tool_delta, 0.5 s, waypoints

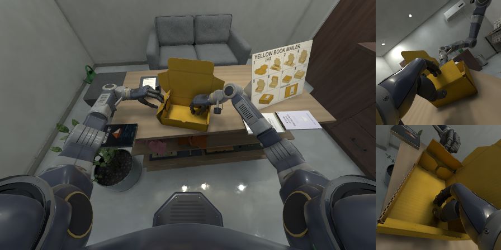R 47 533 467, -17 98 7, -91 -18 37, 10, tips 16 35 124, 24 59 125, 7 60 125, -10 41 66, -21 40 59. L -151 462 468, 77 64 -5, -63 77 5, 47, tips 15 -16 124, 23 -77 125, 6 -78 125, -10 -40 66, -21 -39 60. Base. Head 0 54. Camera 553, 0 81 58, 100 0 0

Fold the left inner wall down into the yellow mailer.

R500495519501501500521t496479503i499500500m500500500r500500500l500500499 L500491536466507507501t500500500i500498500m500500500r500500500l500500500 B500500500
